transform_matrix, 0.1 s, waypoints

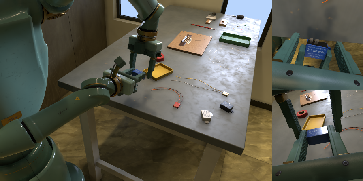R 339 376 914, -4 98 -17, 100 4 0, 37. L 337 398 911, 2 -20 -98, 100 4 1, 66. Camera 728 -144 1322, -48 64 -60, 78 62 3
right matrix: -0.011 0.999 -0.042 0.339 0.175 0.043 0.984 0.376 0.985 0.003 -0.175 0.914; gripper: 0.037
left matrix: -0.042 0.999 0.017 0.337 0.978 0.044 -0.203 0.398 -0.203 0.008 -0.979 0.911; gripper: 0.066

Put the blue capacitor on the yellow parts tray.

right matrix: -0.008 0.999 -0.038 0.339 0.171 0.039 0.985 0.376 0.985 0.002 -0.171 0.914; gripper: 0.000
left matrix: -0.037 0.999 0.017 0.337 0.979 0.040 -0.202 0.398 -0.202 0.009 -0.979 0.912; gripper: 0.026
